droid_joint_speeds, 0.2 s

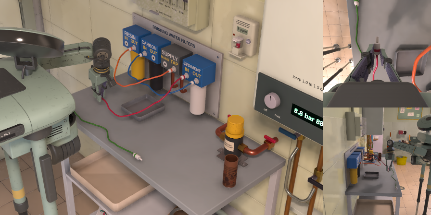R joints -98 110 65 125 -104 -103 -123, 542 237 112, 7 28 -96, 100 4 9, 15. Torso joints 586. Base. Camera -373 -1306 1190, 53 66 -54, 78 -62 0

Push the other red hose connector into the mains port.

[0.09, -0.03, -0.29, -0.16, -0.03, -0.08, 0.72, 1.00, 0.000, 0.000, 0.000, 0.00]
